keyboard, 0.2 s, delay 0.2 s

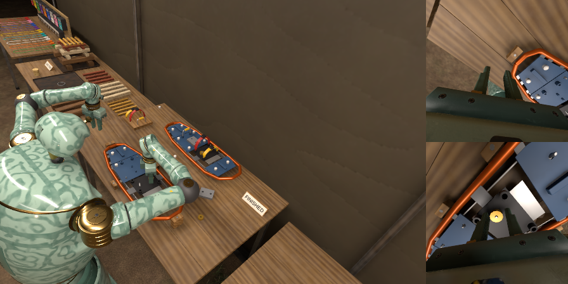R -178 954 875, 0 100 0, 21 0 -98, 33. L -502 877 1127, -1 100 0, 93 1 -36, 29. Base. Camera 1829, 8 62 78, 99 -12 0

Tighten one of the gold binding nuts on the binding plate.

R> w1 q23
